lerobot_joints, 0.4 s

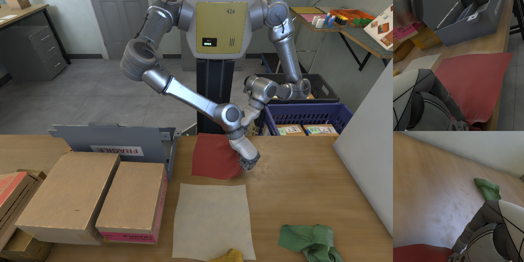R joints 81 26 -107 95 36 -37 75, 617 97 36, -1 -2 -100, 71 70 -2, 0, tips 17 42 134, 18 58 135, 7 49 68, -11 46 60. L joints 12 32 -43 135 23 -80 16, 446 90 36, 0 -1 -100, -69 72 -1, 0, tips 18 -44 133, 18 -59 134, 7 -48 68, -11 -46 60. Torso joints 698. Base. Camera 1099 -71 682, -72 -3 -69, -3 100 -1
{"right_j1.pos": 81.0, "right_j2.pos": 26.0, "right_j3.pos": -106.5, "right_j4.pos": 95.3, "right_j5.pos": 36.0, "right_j6.pos": -37.2, "right_j7.pos": 75.3, "right_grip.pos": 0, "right_thumb_x.pos": 17.2, "right_thumb_y.pos": 42.2, "right_thumb_z.pos": 134.1, "right_index_x.pos": 17.7, "right_index_y.pos": 58.0, "right_index_z.pos": 135.0, "right_middle_x.pos": 6.8, "right_middle_y.pos": 48.6, "right_middle_z.pos": 67.8, "right_ring_x.pos": -10.7, "right_ring_y.pos": 46.3, "right_ring_z.pos": 60.1, "left_j1.pos": 11.5, "left_j2.pos": 31.5, "left_j3.pos": -43.3, "left_j4.pos": 134.7, "left_j5.pos": 23.2, "left_j6.pos": -79.7, "left_j7.pos": 16.4, "left_grip.pos": 0, "left_thumb_x.pos": 17.6, "left_thumb_y.pos": -44.4, "left_thumb_z.pos": 133.3, "left_index_x.pos": 17.9, "left_index_y.pos": -59.0, "left_index_z.pos": 134.1, "left_middle_x.pos": 7.3, "left_middle_y.pos": -48.2, "left_middle_z.pos": 67.8, "left_ring_x.pos": -11.2, "left_ring_y.pos": -46.3, "left_ring_z.pos": 60.2, "t1.pos": 698.1, "forward.pos": 0.0, "left.pos": 0.0, "turn_left.pos": 0.0}

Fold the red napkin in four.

{"right_j1.pos": 80.4, "right_j2.pos": 22.4, "right_j3.pos": -105.2, "right_j4.pos": 94.2, "right_j5.pos": 34.5, "right_j6.pos": -39.5, "right_j7.pos": 77.4, "right_grip.pos": 1, "right_thumb_x.pos": 18.2, "right_thumb_y.pos": 54.3, "right_thumb_z.pos": 130.1, "right_index_x.pos": 19.2, "right_index_y.pos": 47.6, "right_index_z.pos": 131.2, "right_middle_x.pos": 6.8, "right_middle_y.pos": 48.7, "right_middle_z.pos": 67.8, "right_ring_x.pos": -10.7, "right_ring_y.pos": 46.1, "right_ring_z.pos": 60.4, "left_j1.pos": 8.0, "left_j2.pos": 36.7, "left_j3.pos": -39.9, "left_j4.pos": 137.6, "left_j5.pos": 26.4, "left_j6.pos": -77.2, "left_j7.pos": 14.6, "left_grip.pos": 0, "left_thumb_x.pos": 17.6, "left_thumb_y.pos": -52.3, "left_thumb_z.pos": 130.3, "left_index_x.pos": 19.1, "left_index_y.pos": -51.3, "left_index_z.pos": 131.2, "left_middle_x.pos": 7.2, "left_middle_y.pos": -48.2, "left_middle_z.pos": 67.7, "left_ring_x.pos": -11.1, "left_ring_y.pos": -45.9, "left_ring_z.pos": 60.3, "t1.pos": 698.4, "forward.pos": 0.0, "left.pos": 0.1, "turn_left.pos": 0.0}
